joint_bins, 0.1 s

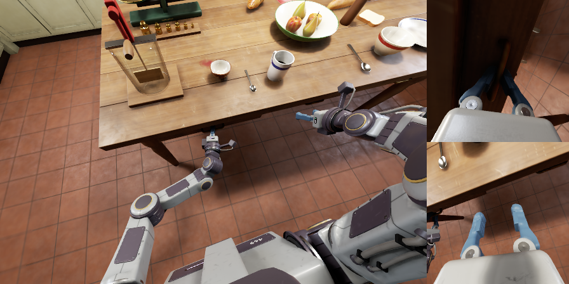R joints 158 -3 -58 129 -45 -2 157, 363 -413 201, 64 -10 -76, -15 -99 0, 46. L joints 52 0 85 77 -43 51 -39, 489 -108 44, 92 -31 -22, -23 1 -97, 3. Torso joints 384. Base. Camera 214 -18 625, 35 -12 -93, -32 -95 0

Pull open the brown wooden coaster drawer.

128 128 128 128 128 128 128 163 127 127 115 139 101 133 112 0 128 128 128 128
